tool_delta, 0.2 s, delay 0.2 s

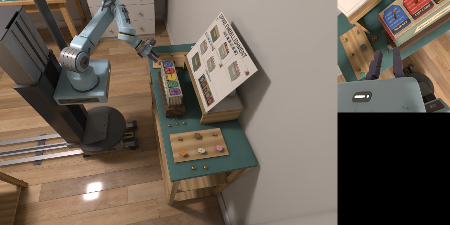R -46 704 816, 74 65 -19, -24 -1 -97, 26. Base. Camera 1670, 3 83 55, 100 -4 0

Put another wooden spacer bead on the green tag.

R436464557494505506500 B500500500
